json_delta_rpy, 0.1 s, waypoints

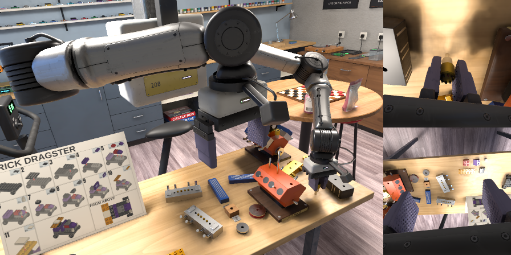R 603 -148 432, 0 0 -100, 0 -100 0, 94. L 475 325 47, 0 0 -100, -35 -94 0, 19. Base. Camera 889 -380 645, -79 43 -43, 51 85 -8

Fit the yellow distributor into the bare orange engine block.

{"right": {"position": {"x": -0.2, "y": 0.0, "z": 0.0}}, "left": {"position": {"x": 3.4, "y": -13.7, "z": 60.0}, "rotation": {"roll": -0.2, "pitch": 0.4, "yaw": 0.0}, "grip": 0.00}, "base": {"forward": 0.1, "left": 0.1, "turn_left": 0.0}}
